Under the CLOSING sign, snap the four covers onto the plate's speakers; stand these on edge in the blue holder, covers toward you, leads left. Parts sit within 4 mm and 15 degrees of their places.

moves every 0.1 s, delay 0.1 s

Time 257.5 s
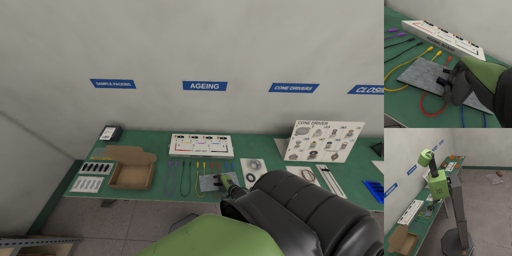C550 R541708312475597506495493600006t518532606i518561609m506544566r490541559e580618234

hold
hold
hold
hold
hold
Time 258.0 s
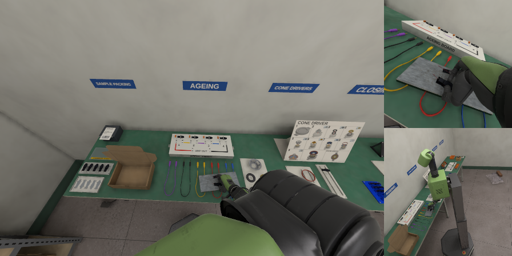C550 R541708312475597506495493600006t518531606i518561609m506544566r490541559e580618234

hold
hold
hold
hold
Rt499501500i501496498
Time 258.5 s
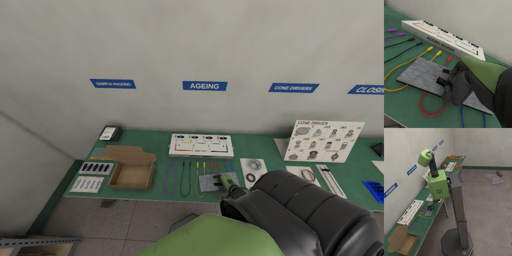C550 R541708312475597506495493600006t518531606i518561609m506544566r490541559e580618234

Rt500501500i500499499
Rt500499500i500501500
Rt500497500i500502500
Rt500496500i500504500
Rt499495502i499505500
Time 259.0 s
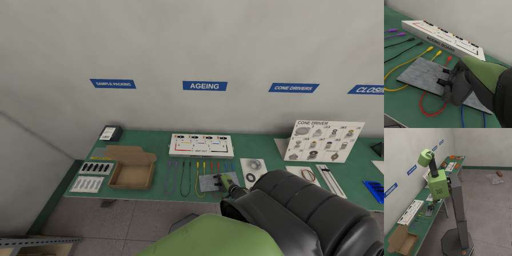C550 R541708312475597505495493600008t518530606i518562609m506544566r490541559e580618234

Rt499496500i499506500m500499503r500499503
Ri499504499m500499505r500499505
Rm500500506r500499505
Rm500500504
Rm500500503r500500502
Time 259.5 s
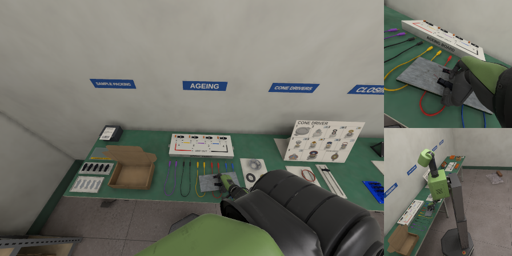C550 R541708312475597505495493600016t517525607i517569608m506543571r490540564e580618234

Rt500501500
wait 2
R500498500
R500489500500500501500
R497479501
R486475504499500501500
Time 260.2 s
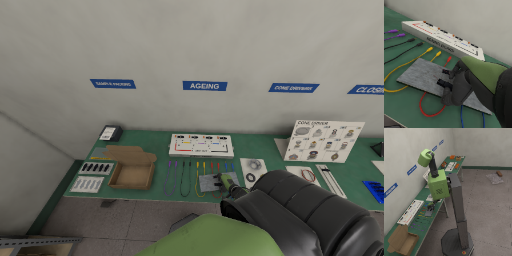C550 R541706312474596506495493600016t517526607i517569608m506543574r490540566e581617234

R475477507
R471482508500500500500
R475487507
R485492504
hold
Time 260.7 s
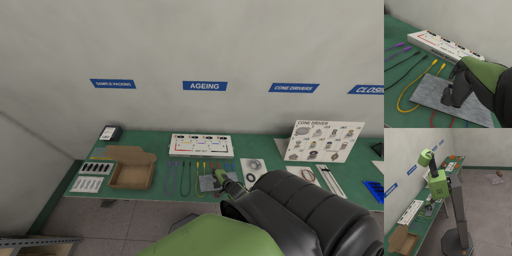C550 R530696316474596505495494600016t517526607i517569608m506543574r490540566e579618232

R500500500
hold
R500500500
hold
Rt500499501i500501502m500500501
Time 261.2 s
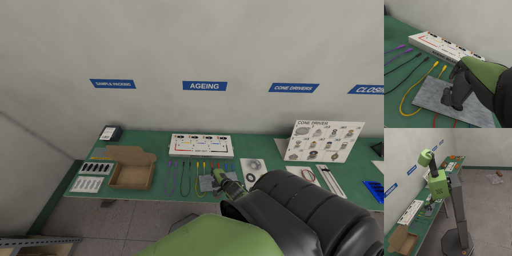C550 R529695316474596505496494600016t517526607i517569608m506543574r490540566e578619232

Rt501494509i500508511m499501512
Rt500481517i501522517m498515535
Rt500470515i504530513m499537546
Rt500471507i505522505m501557535
Rt498482500i506510500m502545515
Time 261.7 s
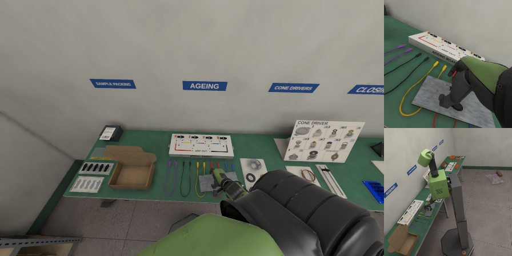C550 R529695316474596505496493600054t517507623i518593625m504558611r490540566e578619232

Rt498492498i504505499m502527501
Ri502503499
Rm500504499
hold
hold
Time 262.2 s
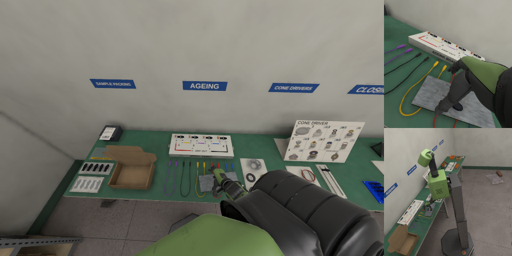C550 R529695316474596505496493600096t515488623i524604625m506606625r490540566e578619232

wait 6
R496500501500497497500t500506501i500498500m500497500
R492500502500494493500t500516501i500490500m500488500
R488499504500491490500t500516501i500490500m500487500
R485499504500489488500t499513500i500492499m500487500
R484499504500488487500t499514500i500491499m500488500
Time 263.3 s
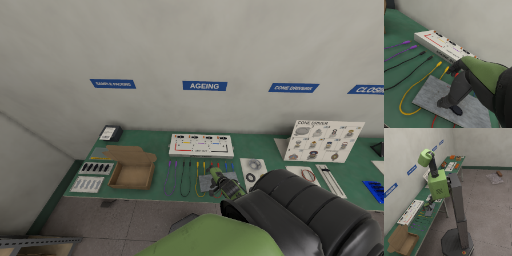C550 R526695317485599503485494599075t515503624i523593626m506594625r490540566e574621233

R484500504499487488500t500515500i500489500m500488500
R484500504499487489500t500514500i500488500m500488500
R485500504499488490500t500510500i500488500m500488500
R488500503499490492500t500509500i500488500m500488500
R491500502499493495500t500508500i500488500m500488500
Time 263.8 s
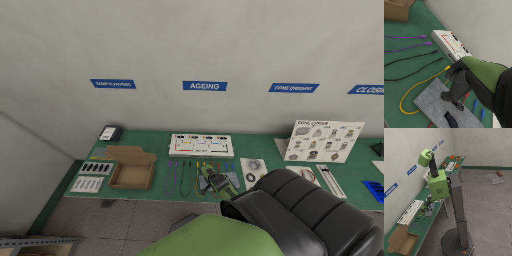C550 R518695319505600501462501593038t515523624i523576625m506574625r490540566e563627235

R495500501500496497500t500508500i500488500m500489500
Rt501508498i500495499m500496499r500500499
R500500499500500500500t500501500i500497500m500498500r500500501
Rt501506498i500496499m500496499r500501500
Rt502520493i498488497m499489496r500501498
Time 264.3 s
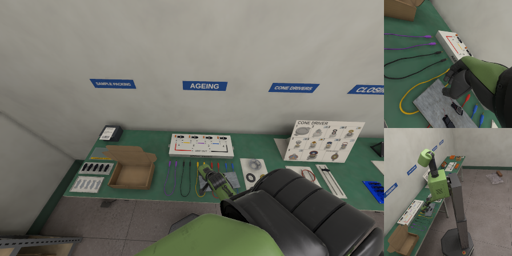C550 R517695320509600501457503590017t515532624i524563625m506563625r490540566e559628236

Rt500501500i500499500m500499500r499500500
Rt501510497i499495498m500495498r500500499 B500500495
Rt499489504i501505502m501505503r500499501 B500500483
B500500465
Rr500500501 B500500449
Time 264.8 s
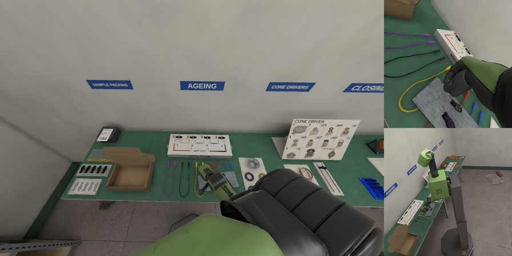C550 R517695319509600501458503590005t516539622i523559625m506559624r490540565e559628237

R501500500 B500500439
B500500435
B500500437
B500500445
B500500458
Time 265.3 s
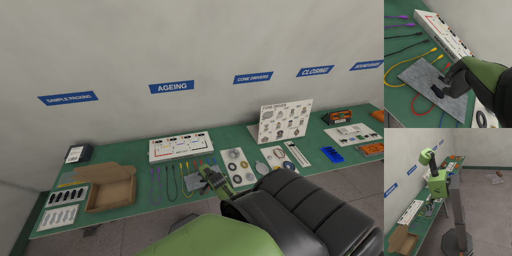C550 R517695320509600501458503590014t515533624i523561626m507561626r490540566e559628237

B500500475
hold
R499500500
hold
hold
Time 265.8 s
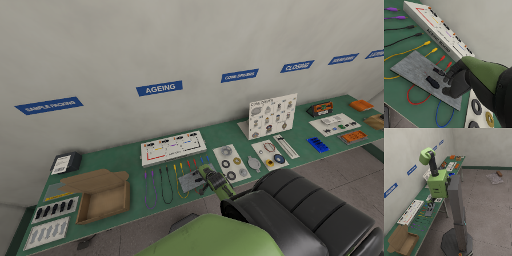C550 R517695319508600501458503590014t515533624i523561626m507561626r490540566e559628236

hold
hold
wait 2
R497503499500502502500t500505500i500495500m500494500
R495507499499505504500
R493511498498508507500t500505500i500494500m500494500
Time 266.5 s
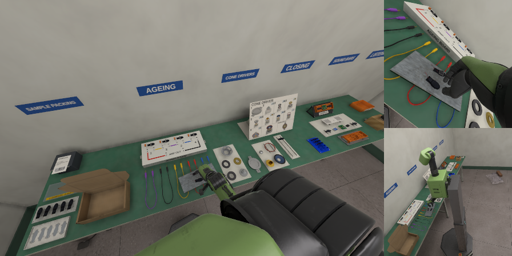C550 R516696319507600501458502591012t515534624i524560626m507560626r490540566e559628236

R491513498498509508500t500504500i500494500m500494500
R492512498498508507500t500504500i500494500m500495500
R494509499499506505500t500504500
R497508499500503503500t500502499i500497499m499497499
R499509500500501501500t500506498i499496498m499496498r500500499
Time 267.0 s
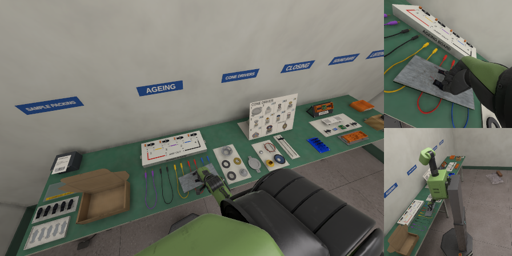C550 R512702318495600497471501596000t515540625i524552626m507551626r490540566e556629236

R500513500t501511496i499494497m499494497r500500497
R500515500t500505499i499498499m500499499
R501515497t500506499i499498500m500499500r500500497
R503513497t501511496i498496499m500497499r500500497
R504505498t501514495i499495498m500496498
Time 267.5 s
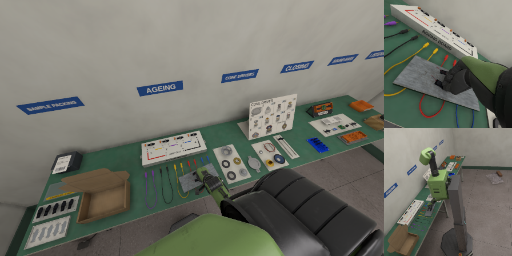C550 R511704320493600499472499596000t515542624i523549625m506548624r490540563e554630238

R504496498t501512496i499496498m500497499r500500497
R503495499t501512495m500497498
R501496499t501511496r500501497
R500498499m499496498
Rt501513495i498493497m499495498
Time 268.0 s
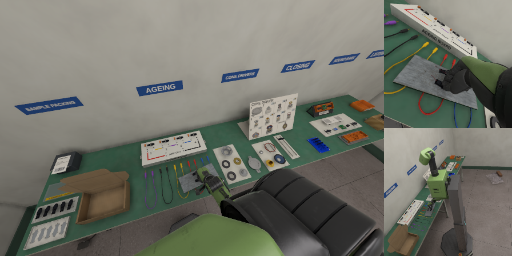C550 R512703318494600497472501596000t516543624i524550625m507548624r490541558e555629236

Rr500501499
Rt501512495
R500500501r500501499
Rt500504498i499497499m500499499r500501498
Rt500502499i499498499m500501500r500501500
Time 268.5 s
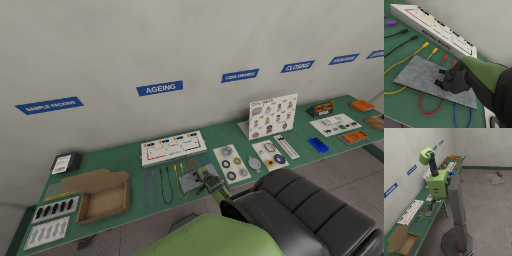C550 R512703318494600497472501596000t516543624i524550625m506548624r490542556e555629236

Rt500502499i500499499r500499502
Ri500499500r500499503
Rr500499503
R502498501501499499500t500501500i499500500m500502501r500499503
R506496503502496496500t499494500i501506500m500508501r500499504
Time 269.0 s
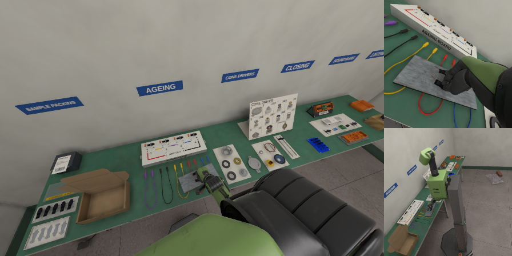C550 R512703319494600497472501596000t516542624i524551626m506549624r490542558e555629236

R509494504502494494500t499487500i500510499m500515501r500499505
R509494504503494494500t499485500i501514500m500516500r500499505
R507495503502495496500t500490501i499511500m500510500
R504497501501497497500r500500502
hold
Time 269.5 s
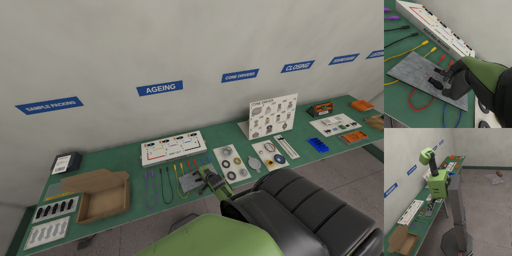C550 R516700321502600501463500593023t515528624i524565625m506566625r490540565e558629237

R500500500
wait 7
R500500499
hold
hold
hold
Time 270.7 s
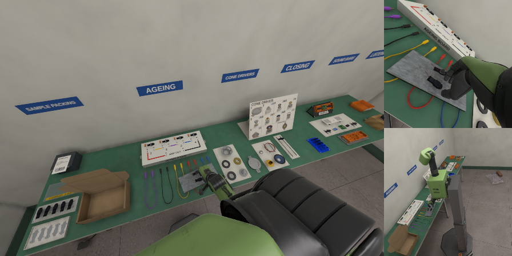C550 R516700320504600501462500593025t515527625i523567625m506567625r490540566e559629237

R493503499498498499500
R487507498496496497500
R486510499496497497500
R489512498497498499500
R495509496500499501500
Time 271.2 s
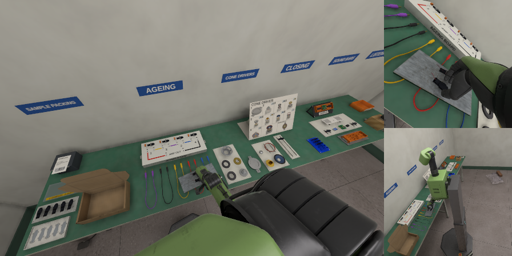C550 R512703320507600497459506591025t515527625i523567625m506567625r490540566e554630238

R500504492503499502500
R502502490505499503500
R502501490506500504500
R502501490506500504500
R502501492505500504500
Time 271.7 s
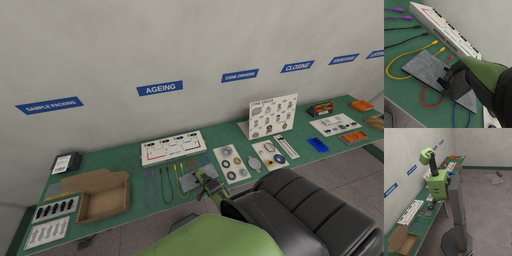C550 R512705316502600504458497591026t515527625i523567625m506567625r490540566e554629234

R502501493505500504500
R503501494506500504500
R503502495506500503500
R503502495505500503500
R502501494505500503500
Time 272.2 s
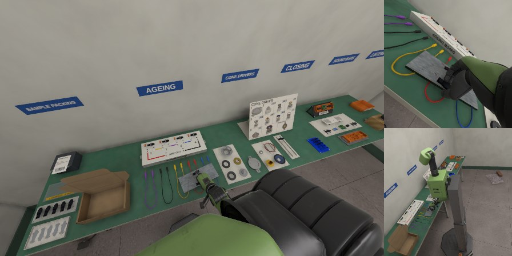C550 R513706313495599514458485589026t515527625i523567625m506567625r490540566e557627229

R502501495505500503500
R503501494504500503500
R503501493503500503500
R503499495506500505500
R502498498510500507500
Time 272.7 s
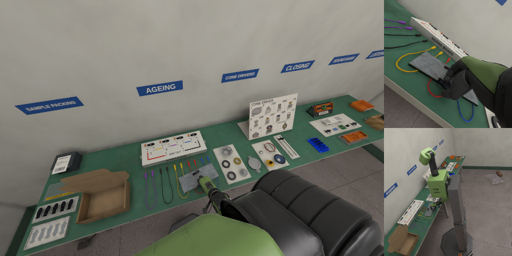C550 R514706310489597522459475588026t515527625i523567625m506567625r490540566e559625226

R502499501507500505500
R501500503
R499500506
R498500506
R498500505
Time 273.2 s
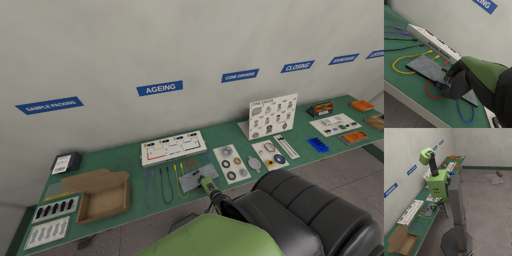C550 R514706312483594530461466586026t515527625i523567625m506567625r490540566e560624226

R498500503
R499500502
R500500500
R501500498
R502500497
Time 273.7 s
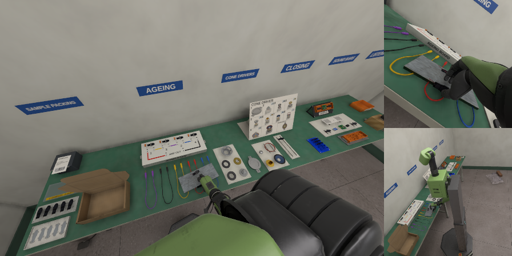C550 R514706313483594530461466586026t515527625i523567625m506567625r490540566e559625227

R501500497
hold
hold
hold
R501500499t500507500i500495500m500495500
R501500498
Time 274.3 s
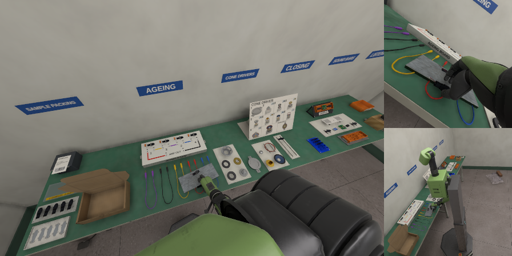C550 R514706312483594530461466586025t515527625i523567625m506567625r490540566e560625226

R501501498t500507500i500495500m500495500
R500501498t500506499i500495500m500495500
Rt500506499i500495500m500495500
R500500499t500505500i500495500m500495500
Rt500502500i500495500m500495500
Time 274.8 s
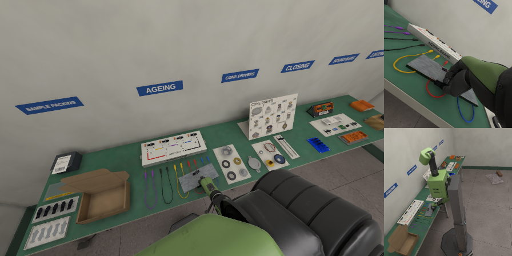C550 R515706311483594530461466586007t515537624i524558626m506559625r490540566e560624225

R501501499t500502499i500499499m500499499
Rt501505498i499498499m500499499r500500497
Rt501506498
Rt501506498i500497499m500497499r500500497
R499499501r500500497
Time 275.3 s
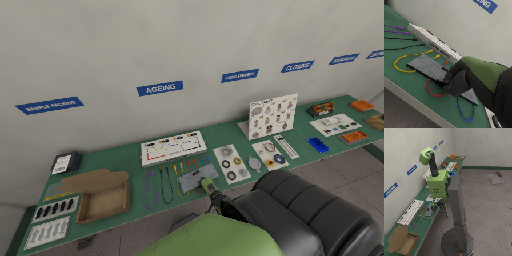C550 R515706310483594530461466586004t515538624i523557625m506557625r490540563e560624225

R500494500499500500500r500500497
R501487499
R503479501498500500500r500501498
R506473504496501499500
R519472507494501498500r500501499
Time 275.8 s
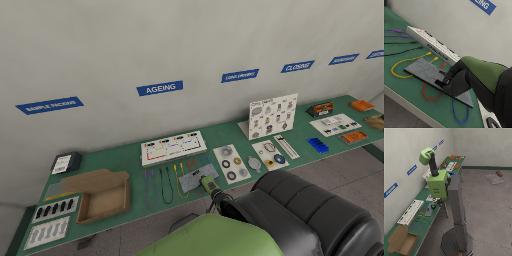C550 R516699311484595527461468587003t515538624i524556625m506556625r490541560e563623224

R532475510494501497500
R543482512494500497500
R548489512494501497500
R541494510495501497500
R529496508497500497500
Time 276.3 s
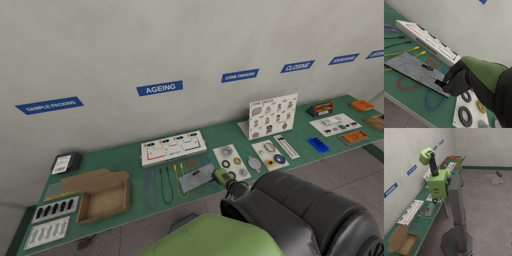C550 R536689315489598516461481590003t515538624i524556625m506556625r490542559e586613232

R515498505
R505499503
hold
hold
R500501500
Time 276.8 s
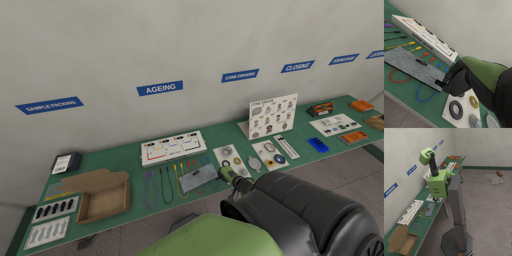C550 R542688317491599514460483590003t515538624i524556625m506556625r490542559e594607238

hold
hold
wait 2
B500500502
B500500505
B500500508
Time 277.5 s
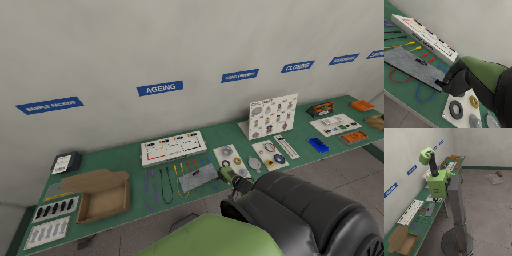C550 R542688317491599514460483590003t515538624i524556625m506556625r490542559e594608238

B500500511
B500500513
B500500514
B500500515
B500500517
